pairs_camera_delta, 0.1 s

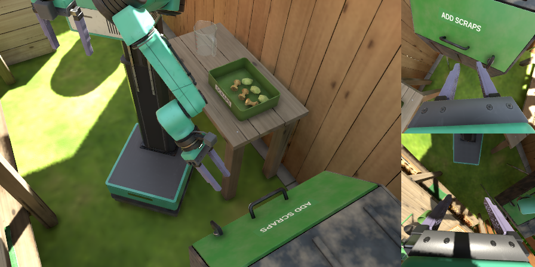R -310 -209 773, 0 60 80, 96 22 -16, 80. L 56 126 879, 54 73 41, -51 68 -53, 40. Camera 1756, 0 -60 -80

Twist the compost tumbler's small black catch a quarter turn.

R: position x=+0 y=+1 z=+0 | L: position x=-16 y=+47 z=+10 rotation rx=+0.1 ry=+11.7 rz=+10.6
